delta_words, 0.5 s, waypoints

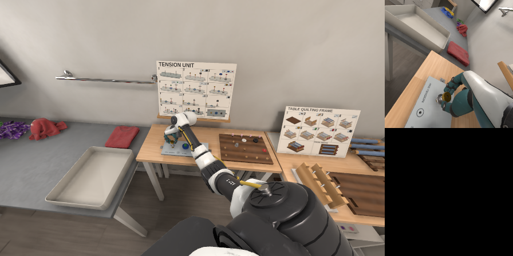R -122 614 544, 0 100 0, -97 0 25, 21, tips 15 28 125, 24 64 126, 7 65 126, -10 40 66, -21 39 59. Base. Head -37 41. Camera 1483, 1 67 74, 100 -1 0

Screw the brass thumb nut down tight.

R down 1 cw 15 close 18t501512496i499490498m500492498r500500497l500500498 B500500500
